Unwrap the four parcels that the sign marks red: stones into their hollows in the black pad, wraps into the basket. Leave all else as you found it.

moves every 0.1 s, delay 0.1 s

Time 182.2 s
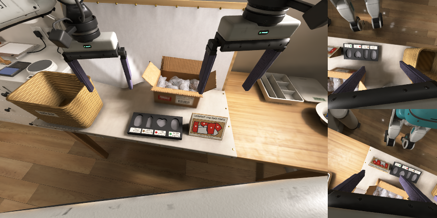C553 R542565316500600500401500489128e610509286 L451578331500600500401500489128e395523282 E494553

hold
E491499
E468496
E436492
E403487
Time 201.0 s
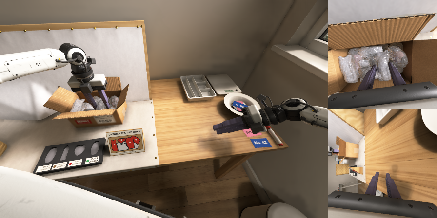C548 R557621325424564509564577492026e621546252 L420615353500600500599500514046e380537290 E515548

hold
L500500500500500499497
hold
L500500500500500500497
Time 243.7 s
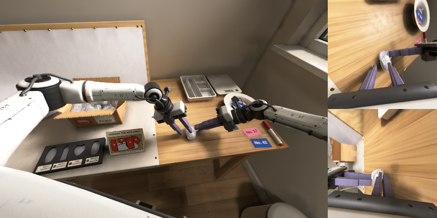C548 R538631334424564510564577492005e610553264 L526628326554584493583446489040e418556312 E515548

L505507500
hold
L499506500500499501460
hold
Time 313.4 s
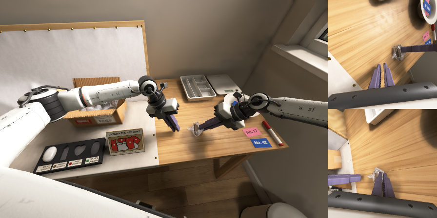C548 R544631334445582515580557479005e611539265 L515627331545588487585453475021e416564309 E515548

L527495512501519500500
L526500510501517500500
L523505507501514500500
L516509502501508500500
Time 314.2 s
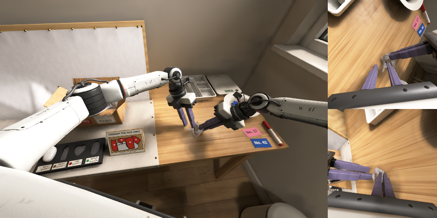C548 R544631334445582515580557479005e611539265 L531628336536589472571454446034e444563314 E515548

hold
L500500500501500500500
L499501501
hold
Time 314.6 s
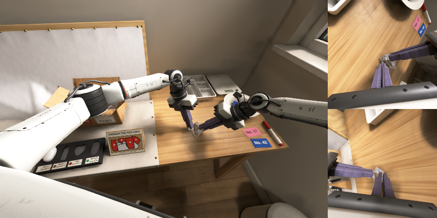C548 R544630334445582515579557479005e611539265 L532630335537589473571454446002e444563313 E515548

hold
L499501500
L500502500
L500502500
L500502499
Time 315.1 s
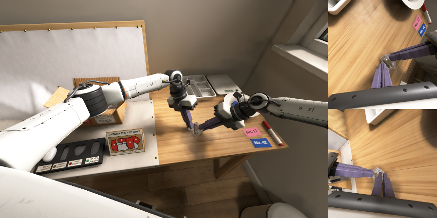C548 R544631334445582515579557479005e611539265 L532630336537589473571454446002e444563313 E515548

L501503499
hold
L501502499
hold
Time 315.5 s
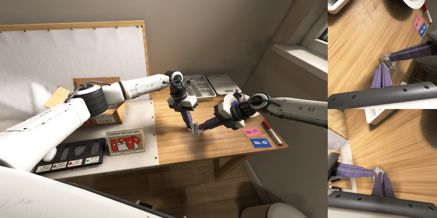C548 R544631334445582515579557479005e611539265 L532631335537589473571454446002e444564313 E515548

hold
hold
L500501500
hold
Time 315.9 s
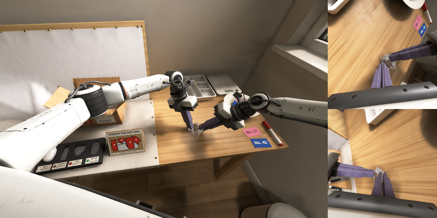C548 R544631334445582515579557479005e611539265 L532631335537589473571454446002e444564313 E515548

hold
R502502500 L495501501
R503502500 L490501503
R504502500 L487501504
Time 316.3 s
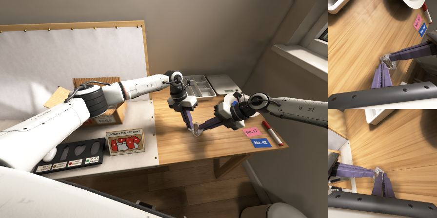C548 R544631334445582515579557479005e611539265 L532631335537589473571454446002e444564313 E515548

R506502500 L485502505
R508502500 L483502506
R511502501 L481502506
R513502501 L479502507
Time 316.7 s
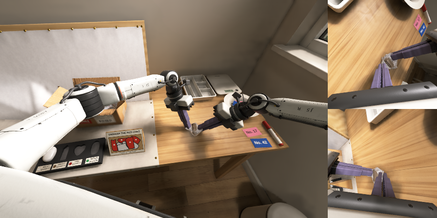C548 R542631333443581514579558480005e611540265 L529631336539588473570452446002e440564313 E515548

R515502500 L477502508
R517503500 L479503507
hold
hold
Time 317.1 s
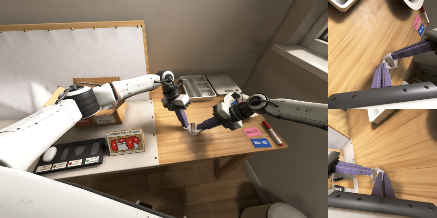C548 R541631334442580514577560480006e611541265 L526630337541587472569451447003e437565313 E515548

hold
R518502500 L484503506499493503500
R516502500 L486503505497486499500
R513502500 L487502504496483497500
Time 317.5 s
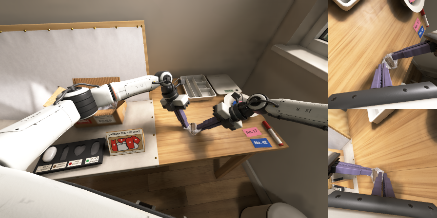C548 R541631334442580514577560480006e611541265 L526630337545585474571448452003e435565312 E515548

R511502500499501496510 L490502504496483497500
R509502500 L493501504497483497500
R506501499 L495500503497484497500
R504500499 L496499502498489498500
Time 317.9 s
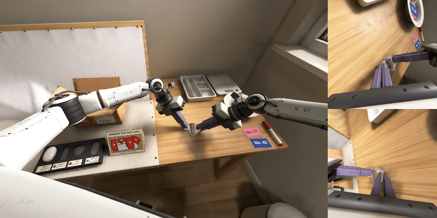C548 R542631334443581514578558479016e610540266 L525631337557580481576440474002e425570309 E515548

R499500499500500498500 L502499500
R499501499
R500500499
R502496499
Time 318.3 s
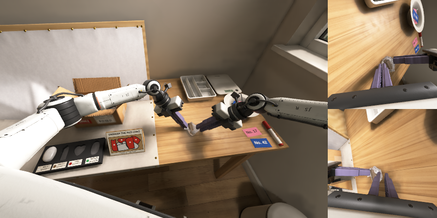C548 R542631334445582515579557479016e610539266 L526631337560579484576438479002e422571308 E515548

R505491498500500499515
R506487498501499499500
R503487499502497498500
R495490501504495495500
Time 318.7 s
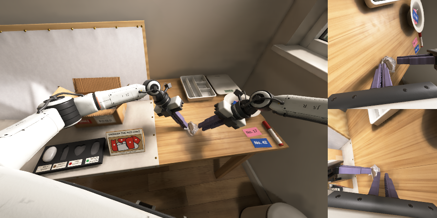C548 R543627333446583515580556481015e612536264 L526631337560579484576438479002e422571308 E515548

R487494501506493493500
R485497502506493493500
R488498502505494494500
R493498501503496497500
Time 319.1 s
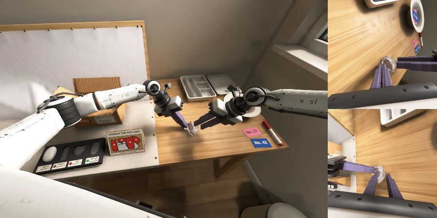C548 R539624333453586517587549493031e609531267 L526631337560579484576438479002e422571308 E515548

hold
hold
R501503501498498504500
R501504502496496509500
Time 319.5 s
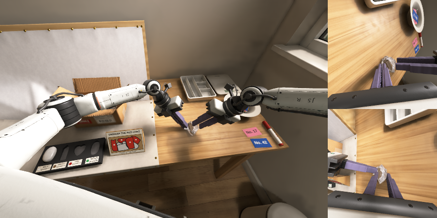C548 R537624334453587517588548496031e607529268 L526631337560579484576438479002e422571308 E515548

R501505503494494513500 L501500500
R500506503493494514500
R498507503494495512500
R495508502497496509500
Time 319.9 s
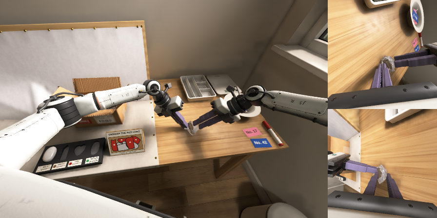C548 R538626335437577505577563498031e608543268 L526630337560579484576438479002e422571308 E515548

R493508501499498505500
R493508500
R495505501500500500500
hold
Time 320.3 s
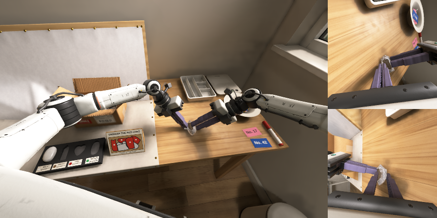C548 R536629335432573501573568498031e605549269 L526630337560579484576438479002e422570308 E515548

hold
R499500500500500500469
hold
hold
hold
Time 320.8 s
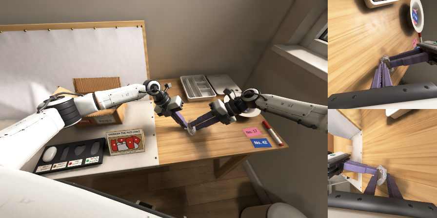C548 R535629335432573501573568499031e604550270 L526630337560579484576438479002e422571308 E515548

hold
hold
hold
R501501500
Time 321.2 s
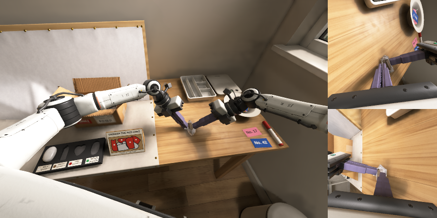C548 R535629335432573501573568499000e604550270 L526630337560579484576438479002e422571308 E515548

hold
R500501500
R500501500
hold
R500501500
R500502500
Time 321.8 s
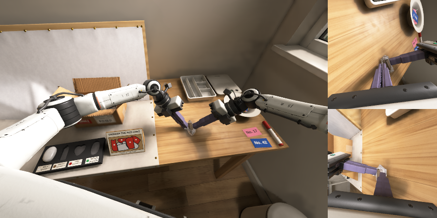C548 R535630335432573501573568498000e604550270 L526630337560579484576438479002e422571308 E515548

hold
hold
hold
R501500500500500500536 L500501500499498497500
R501499500500500499500 L500501500498496494500
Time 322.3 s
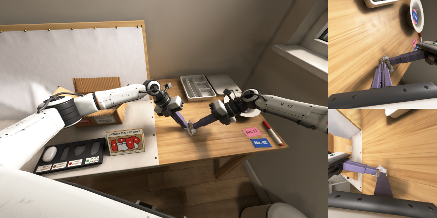C548 R535630335432573501573568498000e604550270 L526630337560579484576438479002e422571308 E515548

R499498499500498496500 L499501500498495493500
R496497499500496493500 L499501501499495494500
R494496500500495492500 L499500501499495493500
R494497500500496493500 L499500501498496493500
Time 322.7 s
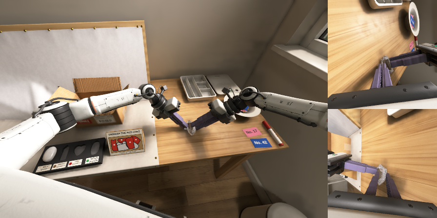C548 R535629335436577499577564501035e603547271 L526631337567573487571431485002e417574305 E515548

R497498500500498496500
L500500500500499499500
hold
hold
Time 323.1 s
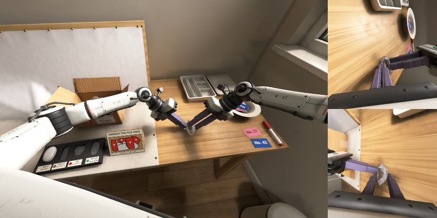C548 R534628335441581497581559504036e601544273 L525631337572568488567427489002e415576303 E515548

hold
R499501500500499496500
R498502500500498493500
R497502501501498491500
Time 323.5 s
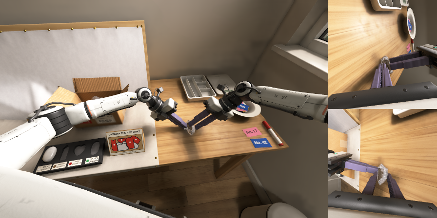C548 R534628335443582497582557504036e600543274 L525631337572568489567427489002e414576303 E515548

R498502501501498490500
R499504501501498489500
R500506500500499490500
R503505500500501494500
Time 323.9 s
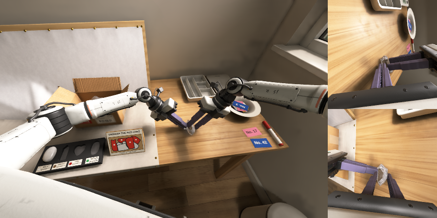C548 R533629335457590496590544508036e595538277 L525631337572568489567427489002e415576303 E515548

R506504500500503498500
R509504499500504500500
R510504499500504500500
R510504499500503499500
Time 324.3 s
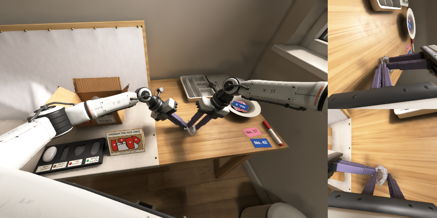C548 R534630335461592498592539505037e595536278 L526631337572568489567427489002e415576303 E515548

R509504499499503499500
R507504500
hold
hold
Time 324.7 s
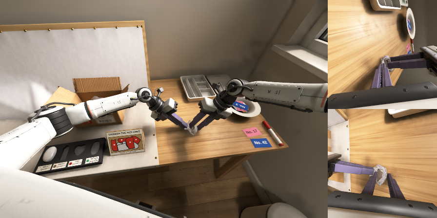C548 R536630335460592499592540502037e596536277 L526631337573568488567426489002e415576303 E515548

hold
hold
hold
hold
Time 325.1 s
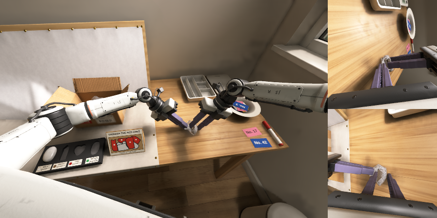C548 R536630335460592499592540502037e597536277 L526631337573568488567426489002e415576303 E515548

R504502500500498492500e489489506
R504500501500497485500e478479511
R504500501500498483500
R504500500500499483500
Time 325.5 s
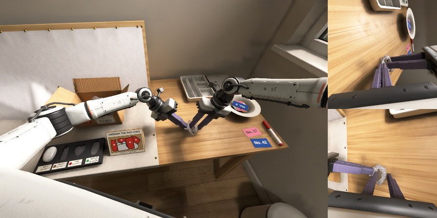C548 R537630335470595498595530505037e592532279 L526631337573568488567426489002e415576303 E515548

R504499500501500483500e478489508
R503499500501501485487
R500499500500501491500
R497500500
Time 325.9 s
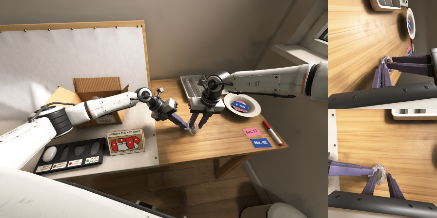C548 R537629335492600500600508505037e582526282 L526631337573568489567426489002e415576303 E515548

R498501500
R499501500500500501500
R502503500500500506500
R503504500499500510500
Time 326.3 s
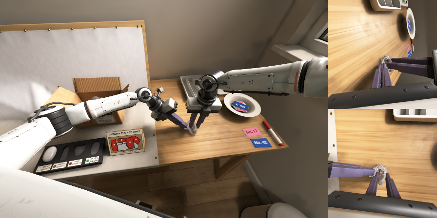C548 R535629335494600500600506505024e580525283 L526630337573568489567426489002e415576303 E515548

R503504500499500512500
R502504500499500513500
R502505500499500514500
R502505500499500514500
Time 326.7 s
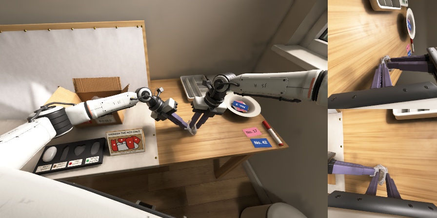C548 R535629335477597499597524505024e589531280 L526630337573568489567426489002e415576303 E515548

R502506500499501513500
R501507500500501511500
R502507500500500506500
R502506500
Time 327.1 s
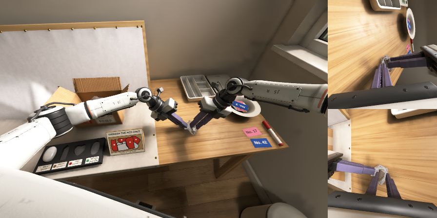C548 R535630335458591498591542505025e597538276 L526630337573568489567426489002e415576303 E515548

hold
hold
R499504499500499498506 L498501501
R497502499500499495500 L496501501
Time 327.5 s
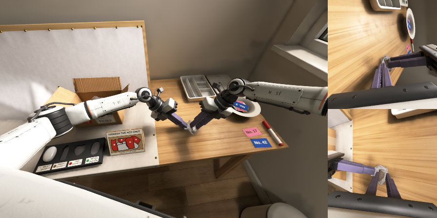C548 R535630335456590498590544505025e597539276 L526630337573568489567426489002e415576303 E515548

R497502500500499494500 L495501501
R497503500500499493500 L496501500
R499504500500500493500
R500505500500500493500
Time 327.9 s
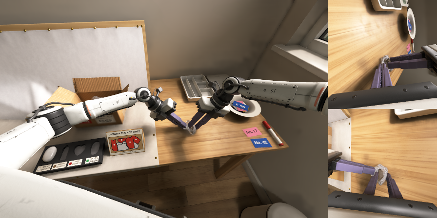C548 R534630335464593497593537507031e594536278 L524631337573568489567427489002e414576303 E515548

R501506500500500495500
R501506499500500497500
L499500501
R501505499
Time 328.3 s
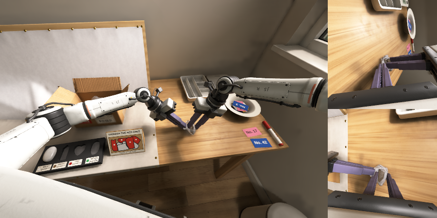C548 R534631335470595498595530507032e591534280 L524631337573568489567427489002e414576303 E515548

hold
hold
R501504500500499495500 L498501501
R500504500500497491500 L496501501
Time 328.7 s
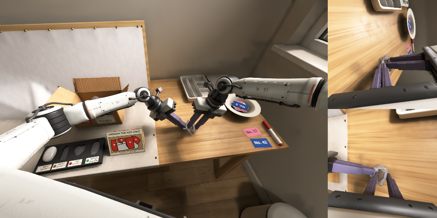C548 R534631335470595498595530507032e591534280 L524631337573568489567427489002e414576303 E515548

R500505500500496490500 L495501501
R502505500500497490500 L496500501
R503505500501499491500
R502505500501500493500
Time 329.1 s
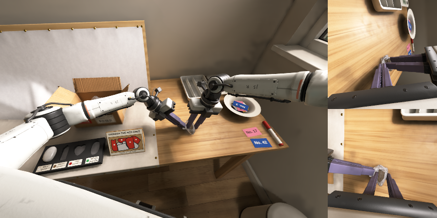C548 R533631336483599498598517512032e584531282 L523630337573568489567426489002e413576302 E515548

R501504499500500495500
hold
R502502500
hold
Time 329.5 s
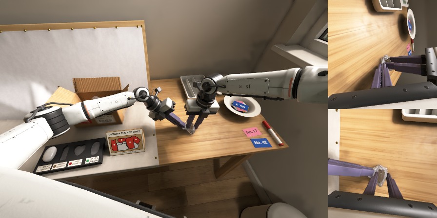C548 R533632336490599499599510512031e581530284 L523630337573568488567426489002e413576302 E515548

hold
R501502499500500500496
R501501499
R501501499499500500500
hold
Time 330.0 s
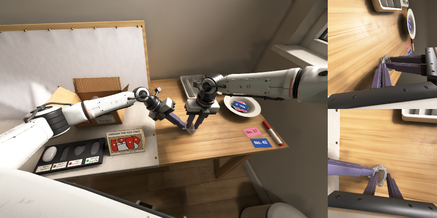C548 R533632336490599499599510512031e581530283 L523630337573568488567426489002e413575302 E515548

hold
R501501499500500500496
hold
R502501499500500500496
